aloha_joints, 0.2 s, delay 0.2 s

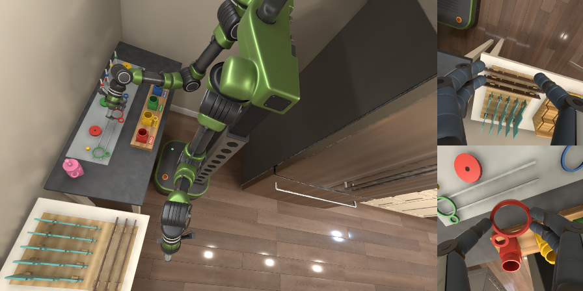R joints -30 13 95 28 -80 136, 497 77 991, 1 -1 -100, -24 -97 1, 54, tips 0 -36 145, 12 36 147, -12 36 147. L joints 81 6 129 -14 -97 -165, 117 632 1122, 0 0 -100, -22 97 0, 70, tips 0 44 146, 12 -43 147, -12 -43 147. Torso joints 758. Base. Camera 213 655 2012, -24 -46 -85, -94 -13 33
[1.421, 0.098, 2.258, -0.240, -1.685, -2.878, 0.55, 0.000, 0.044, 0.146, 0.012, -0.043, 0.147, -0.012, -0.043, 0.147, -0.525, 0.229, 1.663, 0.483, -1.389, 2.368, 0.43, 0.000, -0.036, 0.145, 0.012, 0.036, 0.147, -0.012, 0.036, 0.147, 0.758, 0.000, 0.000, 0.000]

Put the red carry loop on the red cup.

[1.420, 0.098, 2.258, -0.240, -1.685, -2.878, 0.56, 0.000, 0.044, 0.146, 0.012, -0.043, 0.147, -0.012, -0.043, 0.147, -0.665, 0.149, 1.780, 0.648, -1.629, 2.064, 0.31, 0.000, -0.027, 0.144, 0.012, 0.028, 0.146, -0.012, 0.028, 0.146, 0.758, 0.000, 0.000, 0.000]
